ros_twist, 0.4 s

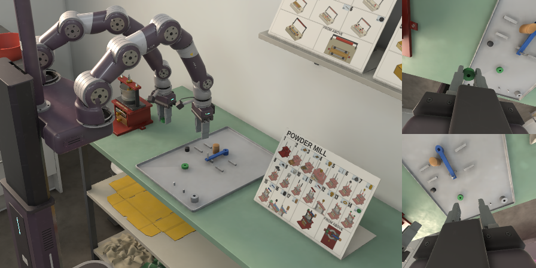R 479 -253 1032, 0 1 -100, -26 -97 -1, 44. L 465 -29 996, 1 -1 -100, 16 -99 1, 27. Base. Camera -826 -1828 2276, 54 66 -52, 77 -64 0

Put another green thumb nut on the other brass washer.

right_twist: {linear: {x: -0.050, y: 0.096, z: -0.202}, angular: {x: 0.00, y: 0.00, z: 0.00}}
right_gripper: {position: 0.044}
left_twist: {linear: {x: 0.037, y: 0.153, z: 0.174}, angular: {x: 0.01, y: 0.01, z: 0.71}}
left_gripper: {position: 0.017}
cmd_vel: {linear: {x: 0.000, y: 0.000}, angular: {z: 0.000}}
